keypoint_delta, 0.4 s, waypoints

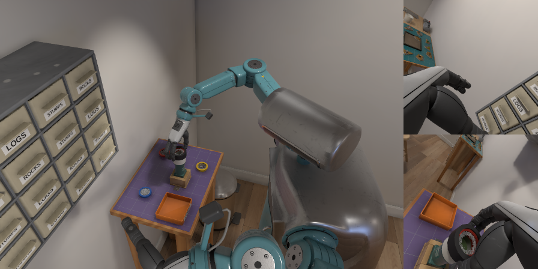R -91 803 850, 0 100 0, -60 0 -80, 67, tips 15 6 124, 21 87 125, 4 88 125. L -145 416 215, -82 15 55, 51 -21 83, 96, tips 15 12 123, 21 -106 124, 4 -106 125. Base. Camera 971, 0 64 77, 100 0 0

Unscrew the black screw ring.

R500500500533501453469501546t500500500i500501500m500501500 L500500500 B500500500
